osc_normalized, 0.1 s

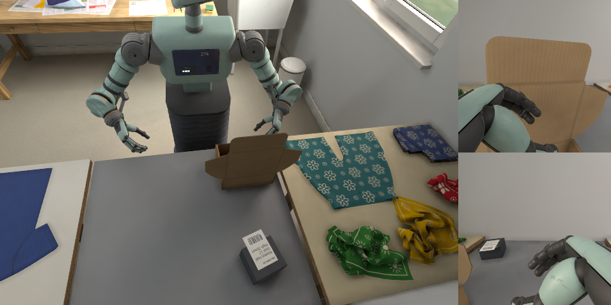R 443 -217 1021, 13 79 -60, 99 -11 8, 40, tips 13 13 104, 18 66 105, 4 65 105. L 443 197 1025, 14 -77 -62, -99 -11 -8, 40, tips 13 -13 104, 18 -66 106, 3 -66 106. Base. Camera 1009 -43 1704, -58 14 -80, 14 99 6

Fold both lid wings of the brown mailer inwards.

[-0.004, 0.010, 0.004, 0.000, 0.000, 0.000, 0.00, 0.000, 0.000, 0.000, 0.000, 0.000, 0.000, 0.000, 0.000, 0.000, -0.004, 0.010, 0.000, -0.006, -0.002, 0.000, 0.01, 0.000, 0.000, 0.000, 0.000, 0.000, 0.000, 0.000, 0.000, 0.000, -0.046, 0.155, 0.008]
